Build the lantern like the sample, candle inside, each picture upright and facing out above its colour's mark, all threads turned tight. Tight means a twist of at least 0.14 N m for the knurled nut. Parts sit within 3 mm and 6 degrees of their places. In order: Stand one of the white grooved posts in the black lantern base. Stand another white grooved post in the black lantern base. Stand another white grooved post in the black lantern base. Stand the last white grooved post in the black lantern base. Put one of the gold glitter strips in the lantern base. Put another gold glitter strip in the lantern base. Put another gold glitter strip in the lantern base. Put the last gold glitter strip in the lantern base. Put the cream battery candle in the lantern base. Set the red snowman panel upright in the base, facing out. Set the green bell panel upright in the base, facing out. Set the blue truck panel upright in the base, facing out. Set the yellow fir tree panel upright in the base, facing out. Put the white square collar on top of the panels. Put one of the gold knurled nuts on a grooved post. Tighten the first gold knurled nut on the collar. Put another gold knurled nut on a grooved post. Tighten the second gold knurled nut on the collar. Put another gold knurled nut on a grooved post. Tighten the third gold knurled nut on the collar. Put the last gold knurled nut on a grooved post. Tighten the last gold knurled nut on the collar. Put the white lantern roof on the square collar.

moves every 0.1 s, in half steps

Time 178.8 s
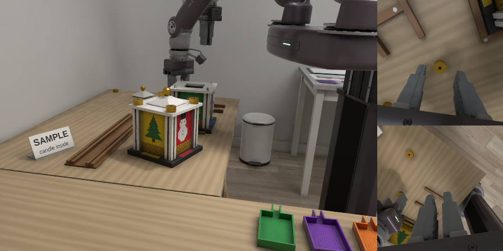C518 R516526563500600500583500556013e553413542 L493569528500600499427499432042e530467490

L502498499
L502500499502502499496
L502512499
L500524497
L500534497
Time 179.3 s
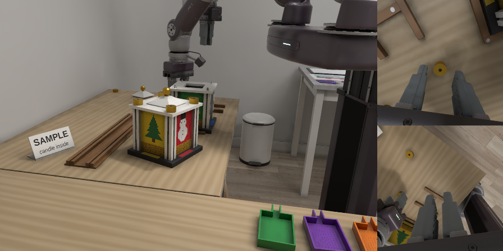C518 R516526563500600500583500556013e553413542 L492571528501600500426500433038e530469490

L502534499
L503528497
L503518497
hold
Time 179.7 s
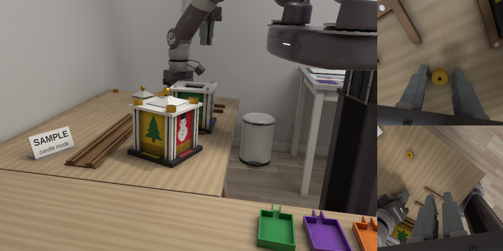C518 R516526563500600500583500556013e553413542 L492578528501600500426500433038e529475491

hold
L502498499
hold
L502498499500500500462
hold
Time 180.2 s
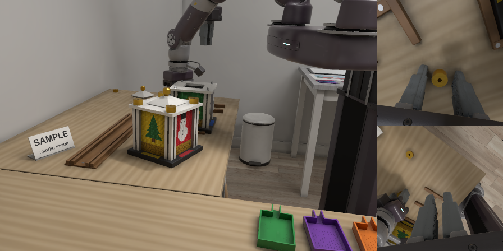C518 R516526563500600500583500556013e553413542 L492578528501600500426500433036e529475491

hold
hold
hold
hold
L505474496500494500500
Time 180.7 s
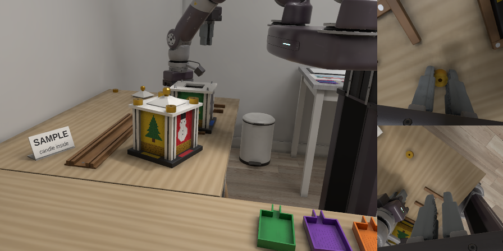C518 R516526563500600500583500556013e553413542 L492578528501600500426500433020e529475491

L507450492500482500500
L515434483500452500500
L522432472500422500500
L525434467500408500500
